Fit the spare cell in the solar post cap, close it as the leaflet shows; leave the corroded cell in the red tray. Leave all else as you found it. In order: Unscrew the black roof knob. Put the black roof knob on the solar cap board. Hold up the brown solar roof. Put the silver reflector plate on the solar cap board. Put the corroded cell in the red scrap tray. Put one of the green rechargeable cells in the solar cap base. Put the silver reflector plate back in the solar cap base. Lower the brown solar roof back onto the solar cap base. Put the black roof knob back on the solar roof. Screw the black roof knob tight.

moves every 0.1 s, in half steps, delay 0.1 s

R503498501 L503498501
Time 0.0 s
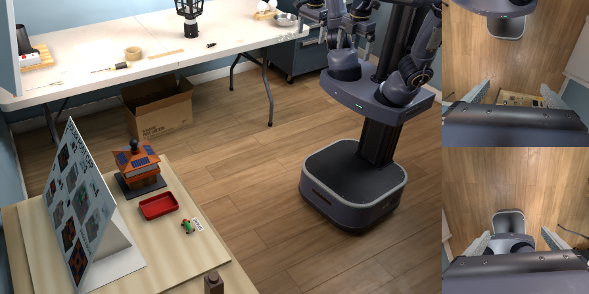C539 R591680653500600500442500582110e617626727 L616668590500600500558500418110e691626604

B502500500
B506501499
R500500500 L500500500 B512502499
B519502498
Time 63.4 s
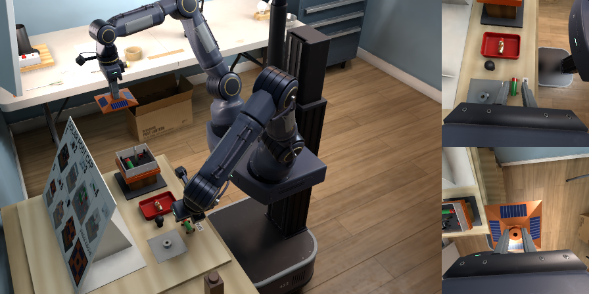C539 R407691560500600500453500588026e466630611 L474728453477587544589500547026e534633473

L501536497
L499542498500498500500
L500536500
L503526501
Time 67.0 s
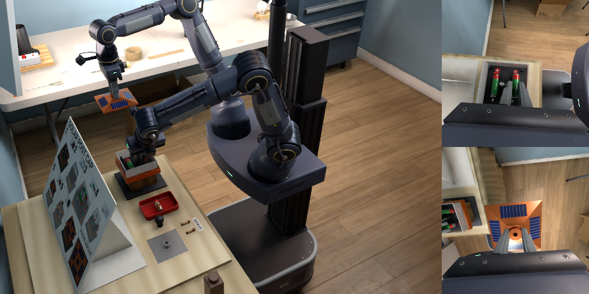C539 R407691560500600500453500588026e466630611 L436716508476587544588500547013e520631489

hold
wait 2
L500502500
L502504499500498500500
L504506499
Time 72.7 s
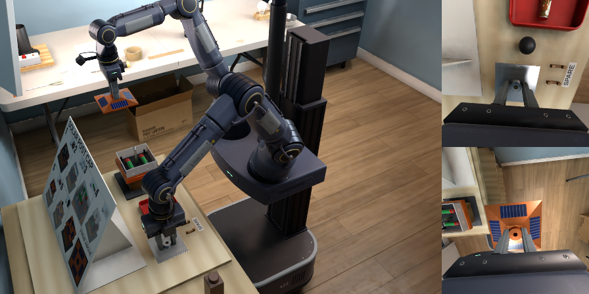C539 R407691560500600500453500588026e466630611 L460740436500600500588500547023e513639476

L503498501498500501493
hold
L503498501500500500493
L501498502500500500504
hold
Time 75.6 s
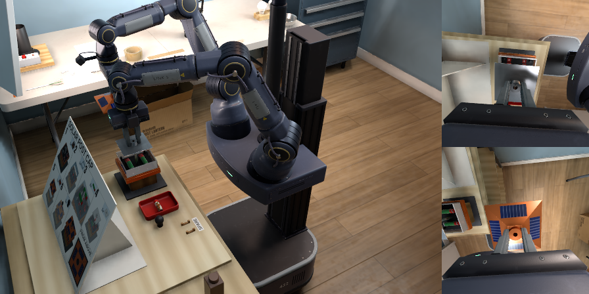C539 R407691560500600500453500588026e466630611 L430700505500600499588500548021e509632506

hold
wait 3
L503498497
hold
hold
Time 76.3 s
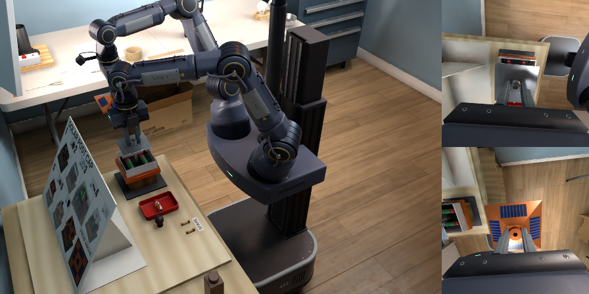C539 R407691560500600500453500588026e466630611 L430700504500600500588500548021e509632506

hold
L503514501
L504528501
L504536501
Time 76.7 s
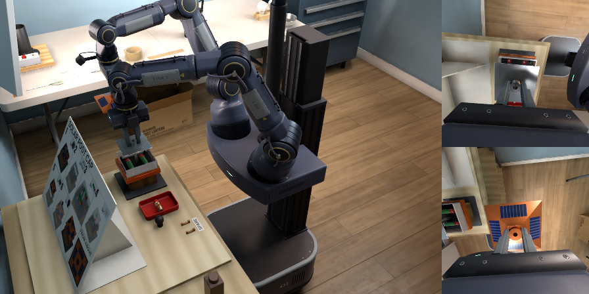C539 R407691560500600500453500588026e466630611 L430701504500600499588501548021e509632506

L502538499
L502542499
L502540499
L502534499
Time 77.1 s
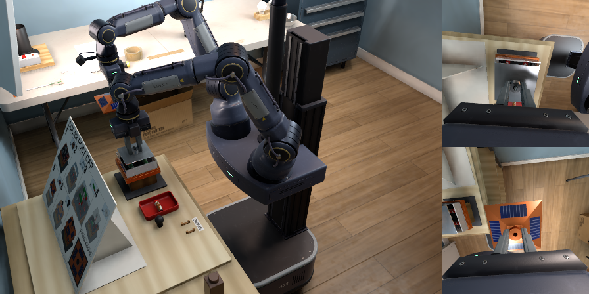C539 R407691560500600500453500588026e466630611 L431710504500600499588500548021e507633506

L503524501
L503514501
L502508499500498500514
L504504499
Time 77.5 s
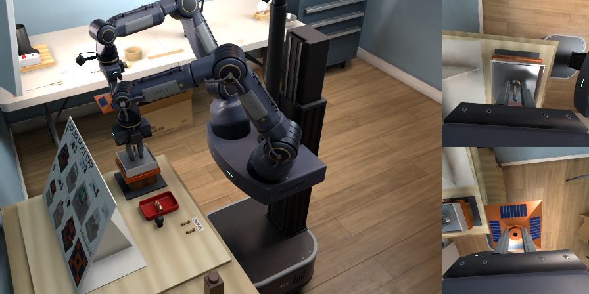C539 R407691560500600500453500588026e466630611 L431716504500600499588500548021e506634506

L504502499
hold
hold
hold
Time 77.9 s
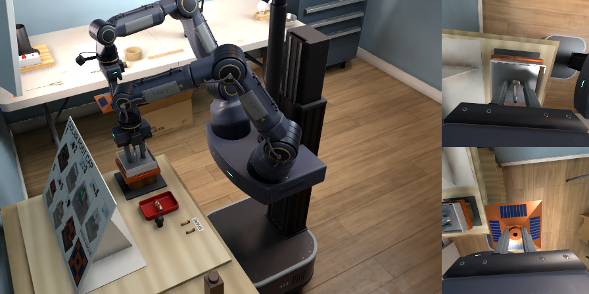C539 R407691560500600500453500588026e466630611 L431717504500600500588500548035e506634506

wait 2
L502482499500500500505
R503498497 L503462497
R509498484 L509444484
R516500467 L518436466
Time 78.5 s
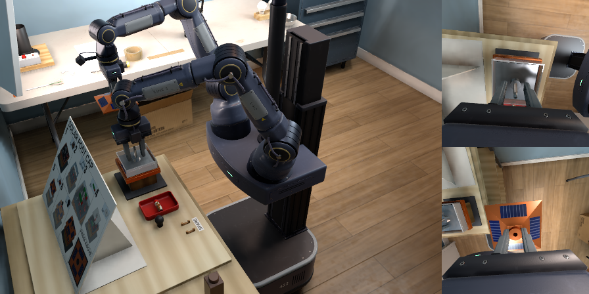C539 R407691560500600500453500588026e466630611 L431713504500600499588500548040e507633506

R528500444 L530458437
R534502425 L539486415
R538504413 L546500404
R542504410 L548506404
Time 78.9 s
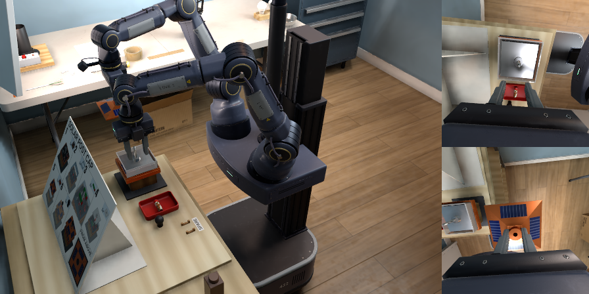C539 R412692546500600500453500588026e464630604 L438704489500600500588500548040e515630499

R543502408 L545518407
R543504408 L542532412
R542508410 L537552422
R540508413 L532564432
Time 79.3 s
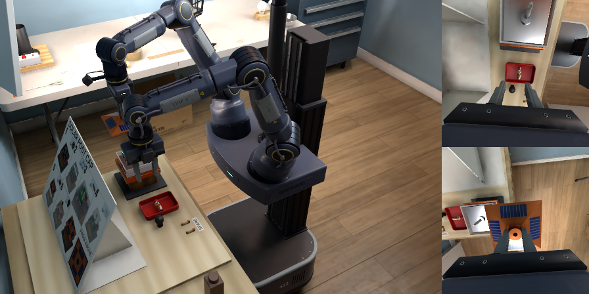C539 R420693528500600500453500588026e462632594 L446709471500600500588500548040e519630493

R538510413e487522437 L529574442500500500500
R535510423 L523574454
R526508445 L515558470
R518504466 L509536484
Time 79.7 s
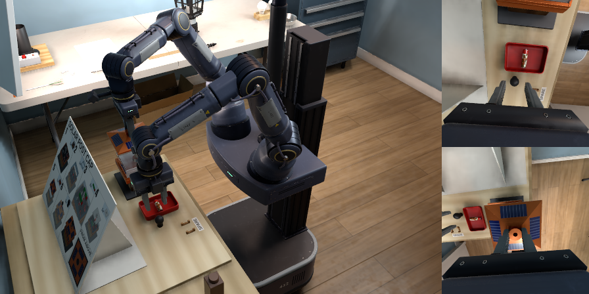C539 R429696508500600500453500588026e460636579 L452726457500600500588500548040e516633486

R509502484 L506516494
L502504499
hold
L501498502
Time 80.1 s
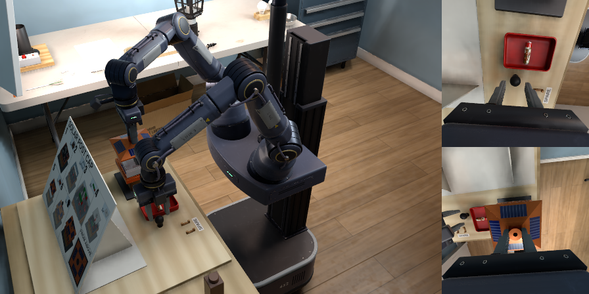C539 R431697504500600500453500588026e461637577 L453730455500600500588500548040e515634486

hold
hold
L501498504
R501498504 L499498504
hold
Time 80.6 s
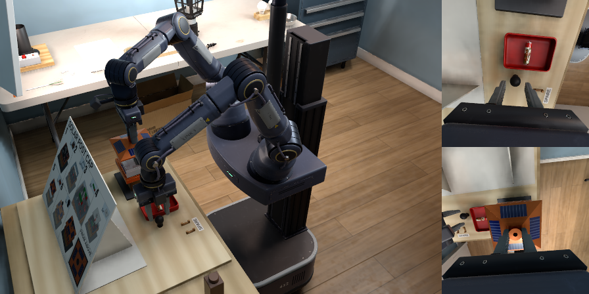C539 R431697504500600500453500588026e461637577 L453730455500600500588500548040e515634486

hold
R501498502
hold
R501506502
R503518501500498500500
R503532501 L501506502
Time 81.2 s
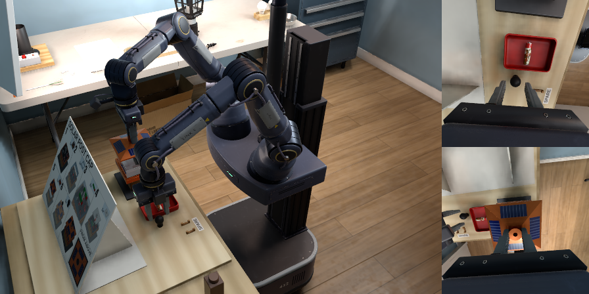C539 R431697504500600500453500588026e460637577 L453730455500600500588500548040e515634486

R501538502 L503522501
R501536502 L503530501
R501530502 L501528502
R503522503 L501522504
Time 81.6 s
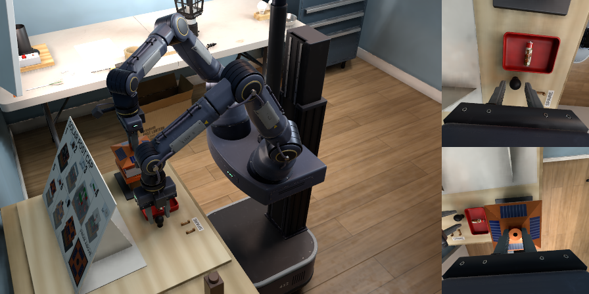C539 R431706504500600500452500588026e459638577 L453735455500600500588500548040e513635485

R503512503 L501514502
R501506502500500500516 L503506501500500500493
L503502501
R501500502 L501500502
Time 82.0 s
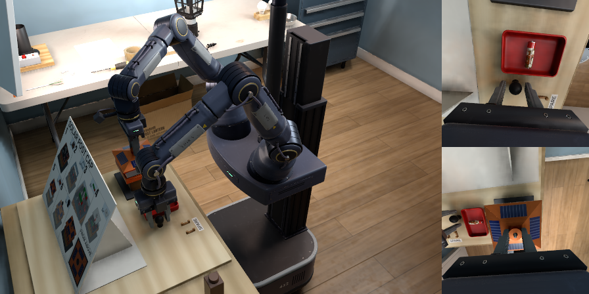C539 R431709505500600500452500588026e459638577 L453738455500600500588500548040e512636485

hold
L501498502500500500493
hold
L501498502500500500493
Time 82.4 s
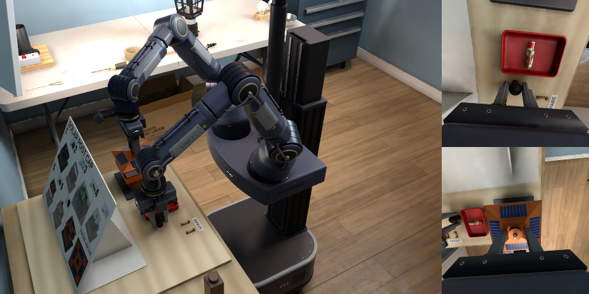C539 R431709505500600500452500588042e459638577 L453738456500600500588500548027e512636485

hold
hold
R503482501 L503480501498494501500
R503462501 L501458502498488501493
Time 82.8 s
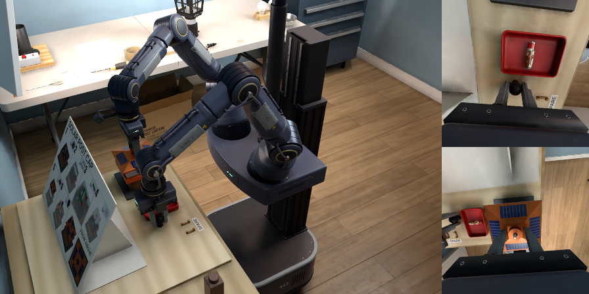C539 R431709505500600500452500588042e459638577 L453738456500600500588500548025e512636485

R502436506 L499432509500478500504
R497422518 L494414515500470500500
R491438549 L491402524500466500500
R486468583 L488402534500466500500
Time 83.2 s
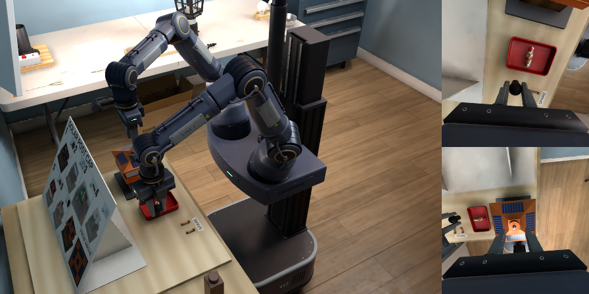C539 R430697506500600500452500588042e461636579 L452724457500600500579500561025e516632488

R481484601 L484404539500464500500
R481490606 L481408544500464500500
R480492604 L479424551500464500500
R481492601 L475440559500464500500
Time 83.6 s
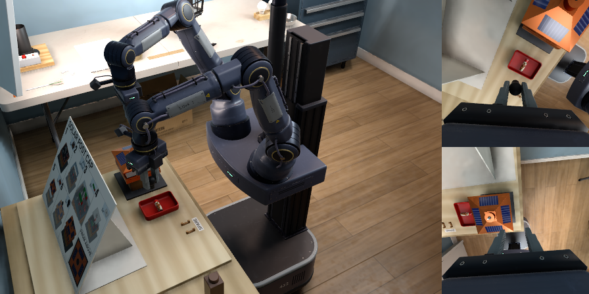C539 R426692526500600500452500588042e464631595 L449703465500600500560501580025e520629494

R481492601 L470454569502464499500
R481492599 L467468577502464499500
R483492594 L463484586500466500500
R485492587 L461496591500466500500
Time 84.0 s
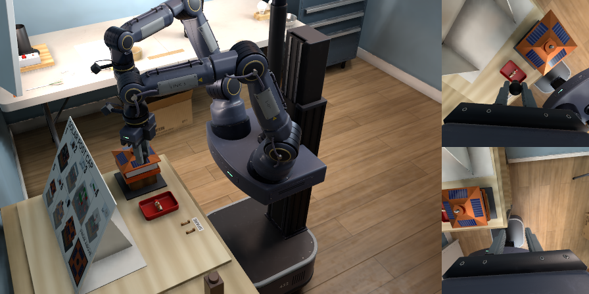C539 R422691548500600500452500588042e470628610 L442693480500600500535500594025e517629501

R489492567 L462500593500466500500
R493496542 L463502584500468500500
R498498520 L472502562501476502500
L484502541501486502500
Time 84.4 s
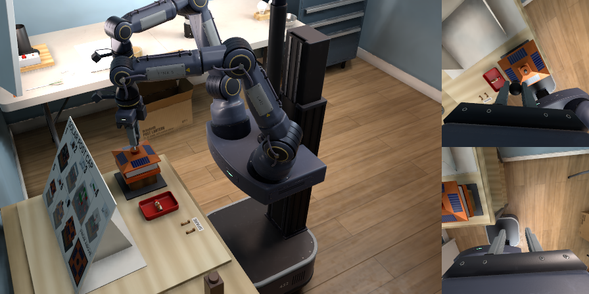C539 R419689563500600500452500588042e475627618 L433693499500600500511500599025e510631511

L496500518500494500500
L499498504500498500500
L502498499
hold
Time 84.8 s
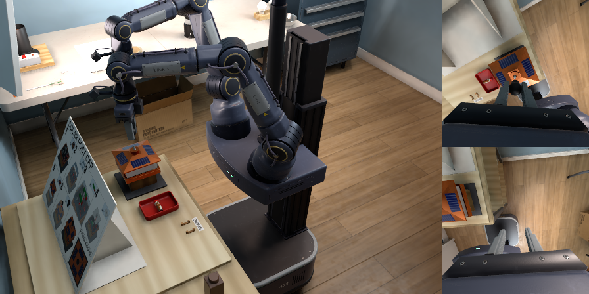C539 R419689564500600500452500588042e475627618 L430693505500600500504500600025e508632514

hold
hold
R503498497 L503498497
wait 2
L504500499
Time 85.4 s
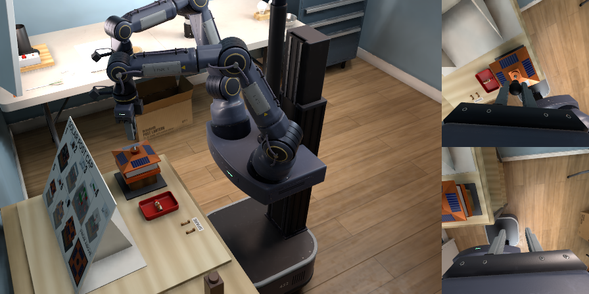C539 R419689563500600500452500588042e475627618 L431693505500600500504500600025e509632514

hold
hold
L502510499
L503522501
L503528501
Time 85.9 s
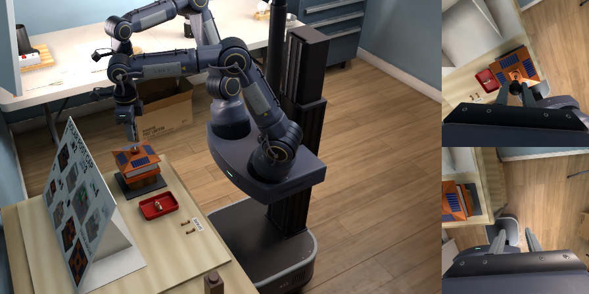C539 R419689563500600500452500588042e475627618 L431695504500600500504500600025e509632514

L500530500
L502526499
L502518499
L503510501
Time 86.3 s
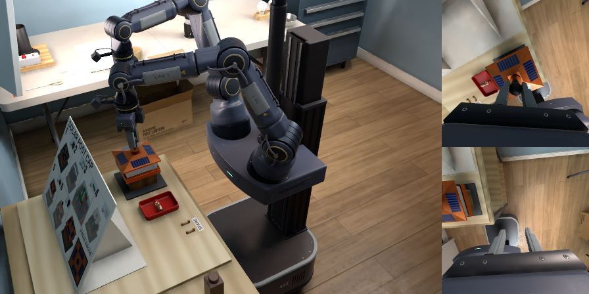C539 R419689563500600500452500588042e475627618 L431701504500600500504500600025e508632514

L503508501e496502508
Le496502514
L502500499
hold
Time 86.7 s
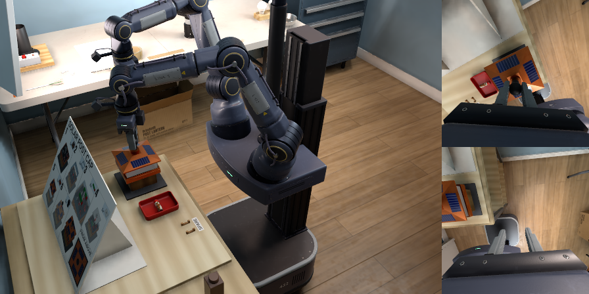C539 R419689563500600500452500588042e475627618 L431703504500600500504500600025e507632516

hold
L502500499500544500500
L502500499500590500500
L502500499500606500500
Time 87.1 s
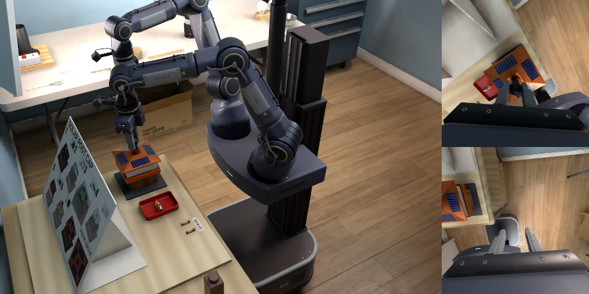C539 R419689563500600500452500588042e475627618 L431703504500600500527500596025e508632515

L502500499500608500500
L502500499500610500500
L502500499500606500500
L502500499500608500500
